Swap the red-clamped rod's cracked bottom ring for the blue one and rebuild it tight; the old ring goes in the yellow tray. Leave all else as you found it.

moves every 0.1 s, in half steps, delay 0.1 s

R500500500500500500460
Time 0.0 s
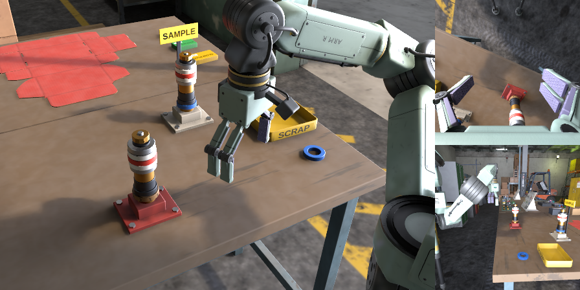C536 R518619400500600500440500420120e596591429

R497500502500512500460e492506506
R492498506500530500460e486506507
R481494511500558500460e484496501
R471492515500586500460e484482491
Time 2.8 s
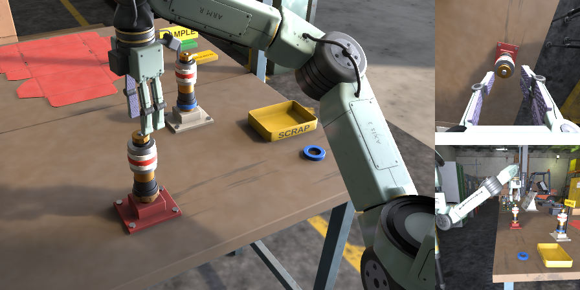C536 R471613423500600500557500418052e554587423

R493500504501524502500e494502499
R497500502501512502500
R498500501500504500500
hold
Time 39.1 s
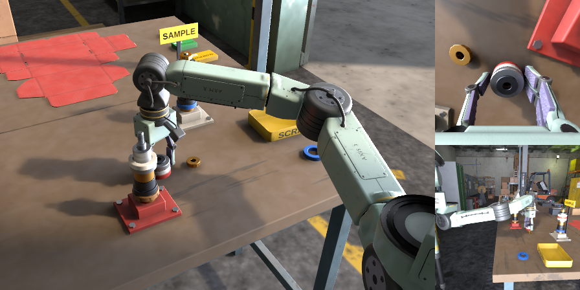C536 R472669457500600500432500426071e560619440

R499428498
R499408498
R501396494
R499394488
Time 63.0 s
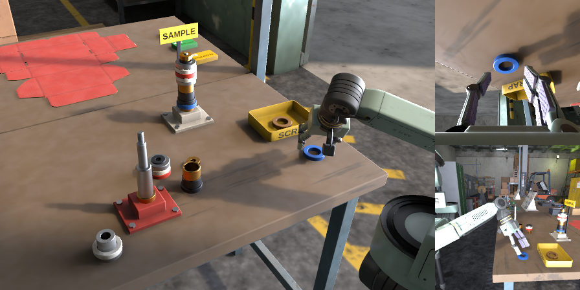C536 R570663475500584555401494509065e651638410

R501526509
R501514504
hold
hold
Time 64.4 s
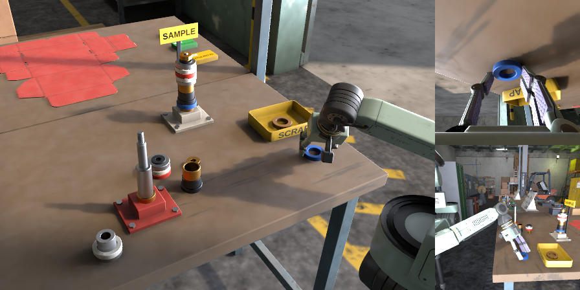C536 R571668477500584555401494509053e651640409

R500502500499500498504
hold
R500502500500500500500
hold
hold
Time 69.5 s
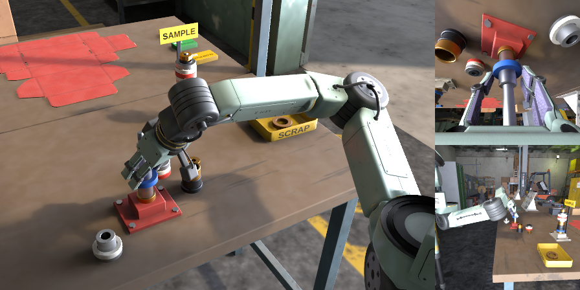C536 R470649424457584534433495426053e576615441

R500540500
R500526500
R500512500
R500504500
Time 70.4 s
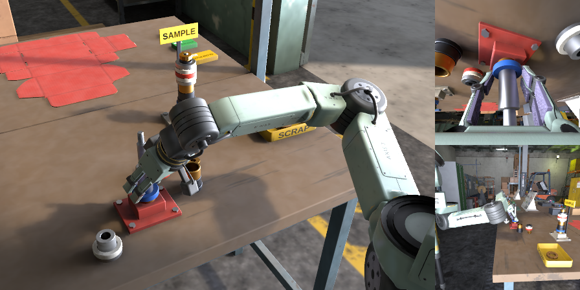C536 R470655423457584534433495426057e577618442

hold
R504498495
R512496489
R528492476
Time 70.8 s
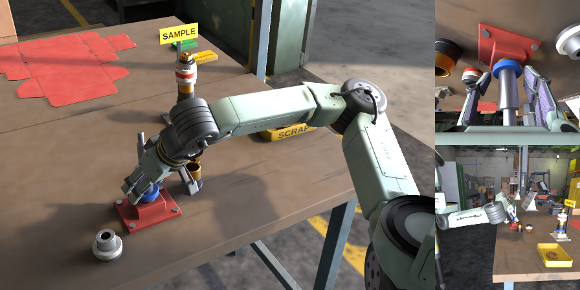C536 R471655423457584534433495426065e577617442

R545484460
R561480454500500500494
R571480466e544494494
R575482493501500497500e563504496
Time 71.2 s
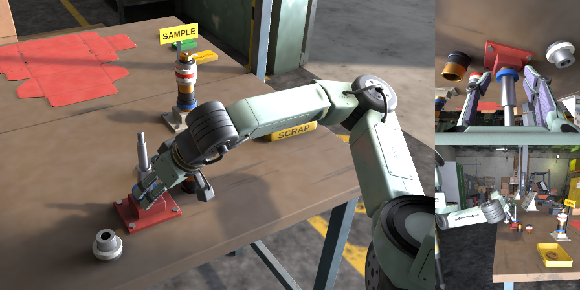C536 R481652415456583534433495426064e585615441

R575484529501500494500e578512493
R573488554501500494500e587522489
R565492567501500494500
R554498565501500494500
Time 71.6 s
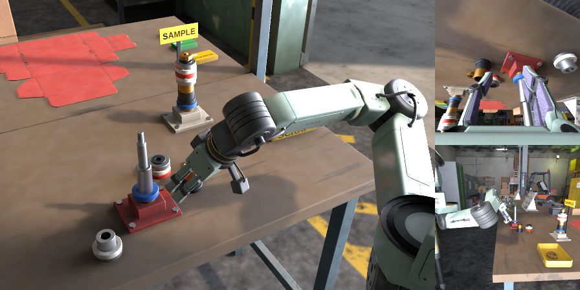C536 R497649422459584535433497426059e603619439

R538502556502500496500
R521508541
R507512529
R498510516
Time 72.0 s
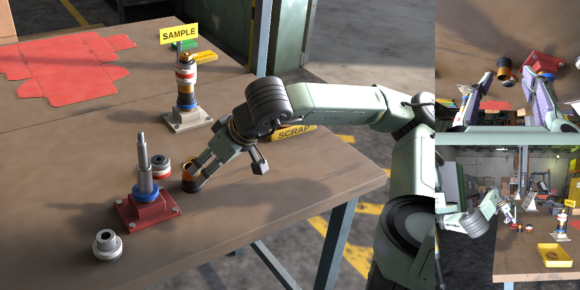C536 R504650433460585535433499426059e611623437

R497506507
hold
hold
hold
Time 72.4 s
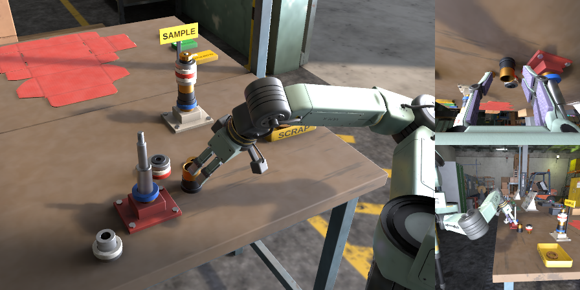C536 R503651434460585536433500426059e611624437

R493508504
R488516511
R479530519
R472542526
R469548529
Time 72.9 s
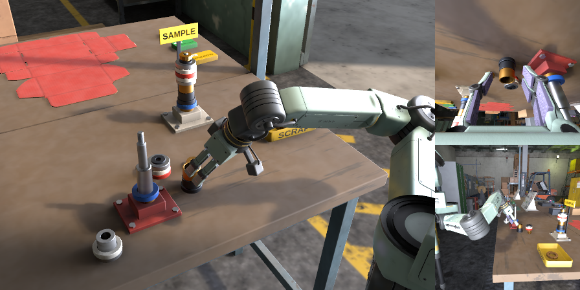C536 R500655437460585535433500426059e608626439

R471544525
R479532519
R486520512
R493510507
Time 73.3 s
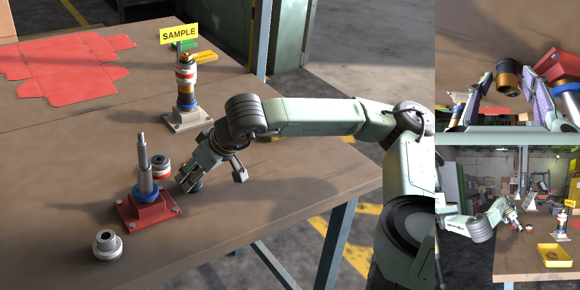C536 R494664442461585535433500426059e605630440

R498504504
hold
hold
R500500500500500500477
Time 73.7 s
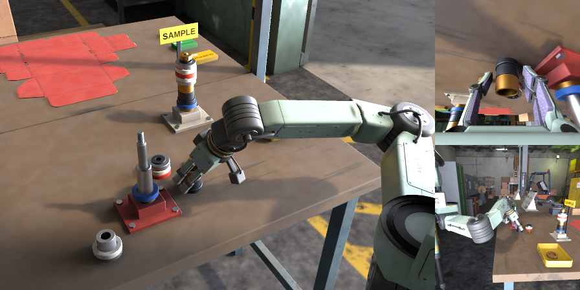C536 R494665443460585536433500426059e605630440

hold
hold
hold
hold
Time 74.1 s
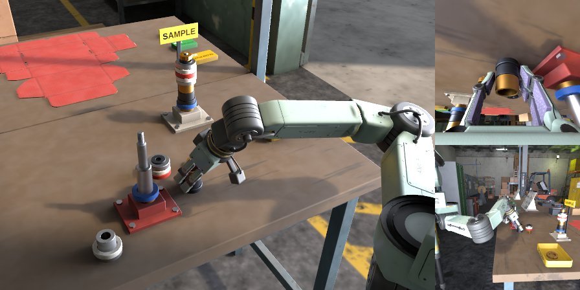C536 R494665443460585536433500426043e605630440

hold
hold
R500500500500500500492
hold
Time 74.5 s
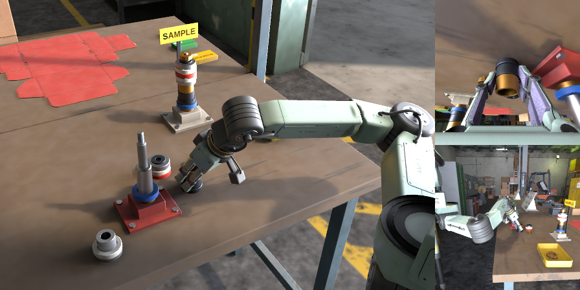C536 R494665443460585536433500426042e605630440

hold
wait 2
R500488500
R500470500
R499440498e490474500
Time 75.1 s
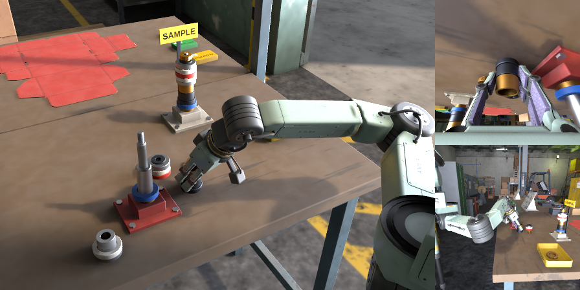C536 R494663443460585535433499426042e604629440

R499414498e484462498
R498400497
R494394494
R490390492
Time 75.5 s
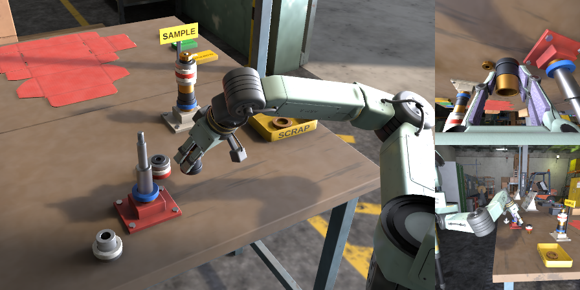C536 R493645442461585535433499426042e601619440

R487390487
R479394480
R470400474
R455416463
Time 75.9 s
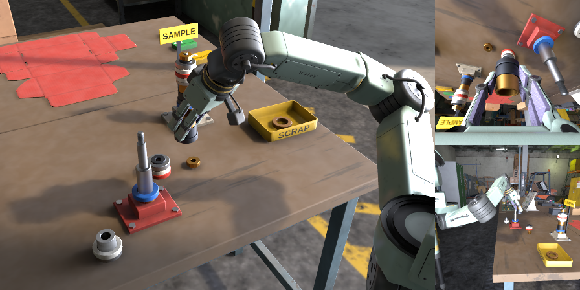C536 R490622439461585535433499426042e592605437

R443436452
R436464444
R436486444
R449498457e443486490
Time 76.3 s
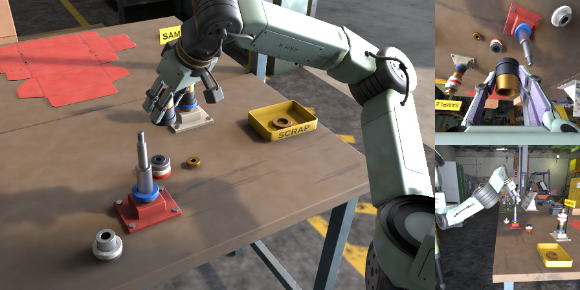C536 R479611430461585535433500426042e581596434

R465500470e452508501
R482500483e466518506
R493498493500500500500e477516506
hold
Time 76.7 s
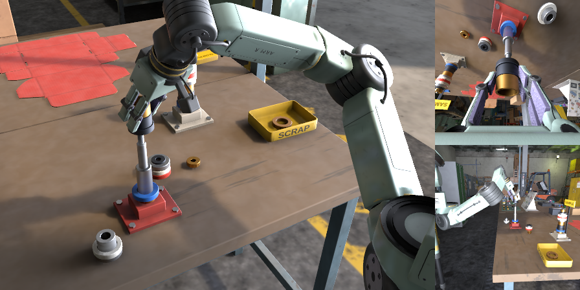C536 R471611423461585536433500426042e570597434

hold
hold
R500512500
R500530500
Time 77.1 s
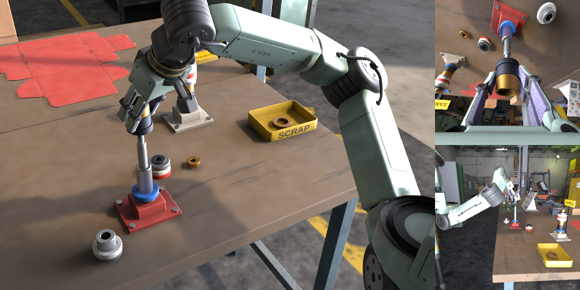C536 R471611423461585536433500426042e570598434

R500554500
R500574500
R500578500
R502574499
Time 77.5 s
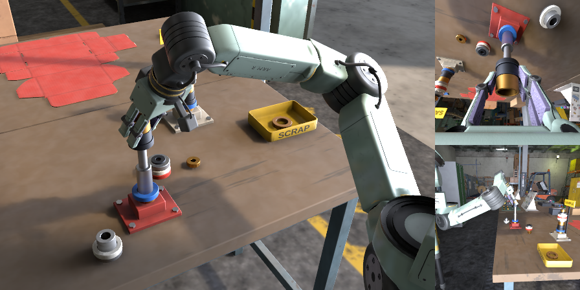C536 R470624423461585536433500426042e572604437

R502554499
R502540499
R502538499
R500546500e502528511
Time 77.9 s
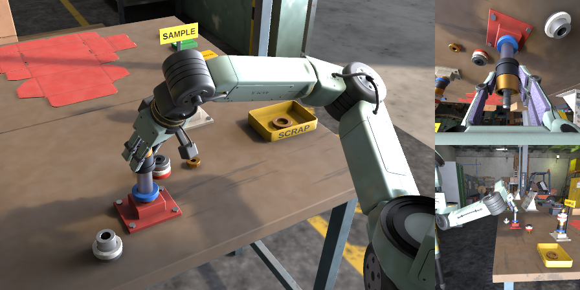C536 R471636423461585536433500426042e573609439

R500542500
R500534500
R502532499
R502532499
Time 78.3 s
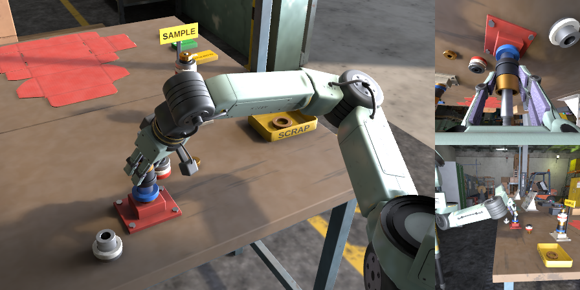C536 R471645423461585536433500426042e573613441

R500522500
R500510500
hold
hold
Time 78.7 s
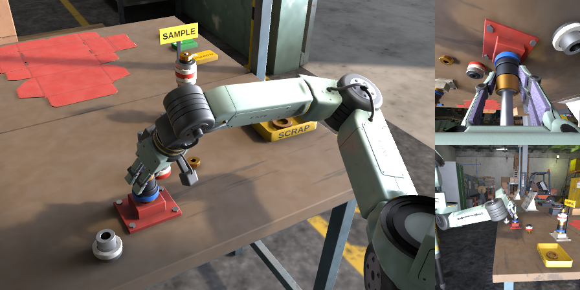C536 R471649423461585536433500426042e574615441

R500500500500500500510
hold
hold
hold
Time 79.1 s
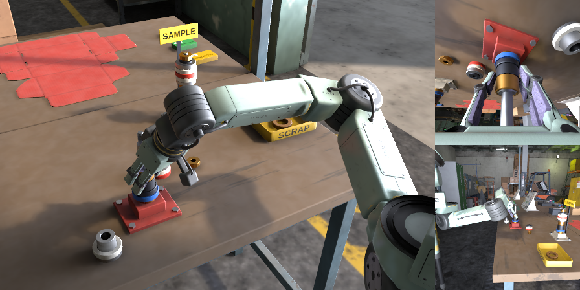C536 R471649423461585536433500426053e574615441

R502500499500500500506
R509498492
R519494482
R537486465
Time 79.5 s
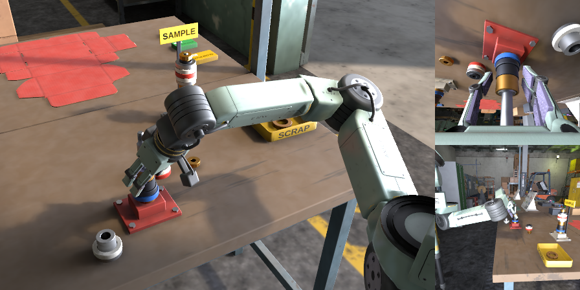C536 R472649421461585536433500426058e575614441

R548482450499500498491
R540484441496500493500
R522490439489500488500
R490500442483500482500
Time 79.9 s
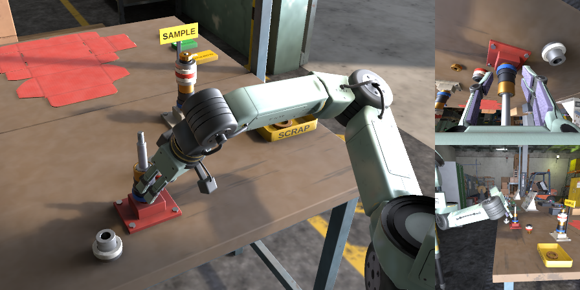C536 R480646411463586534433500426050e575610440

R462510451479500476500e413496489
R444516456476500472500
R435518462475500474500
R435516464476500475500
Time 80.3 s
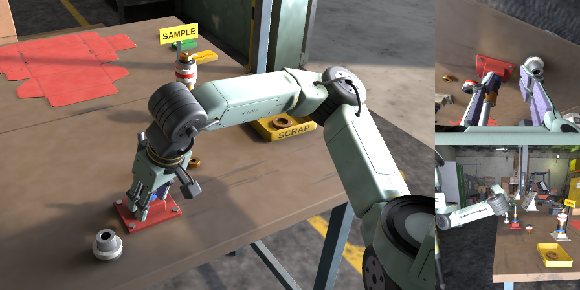C536 R472648400479596520433500426049e556610436

R433518466476500475500
R440522473479500480500
R449522482484500484500
R465518495490500490500
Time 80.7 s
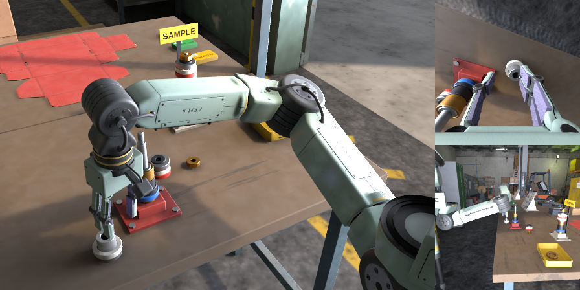C536 R459652394496600503433500426049e538613430

R478514500
R491510504
R495504503
hold
